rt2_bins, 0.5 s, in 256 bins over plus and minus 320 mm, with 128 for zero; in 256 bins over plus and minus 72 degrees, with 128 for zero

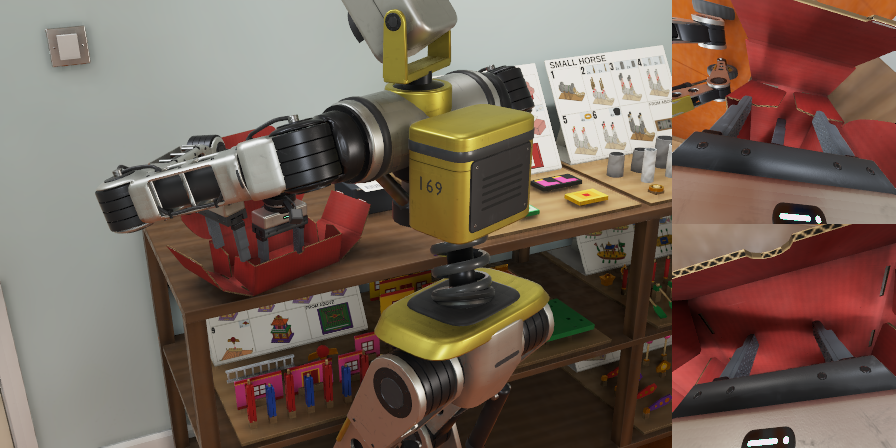R 446 -12 16, 5 0 -100, 2 100 0, 76. L 441 113 85, -3 -14 -99, 100 -2 -3, 86. Base. Camera -781 866 718, 71 -59 -38, -66 -75 -4

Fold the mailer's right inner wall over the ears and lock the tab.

0 130 104 169 135 109 130 176 129 127 128 127 128 130 52 128 128 128
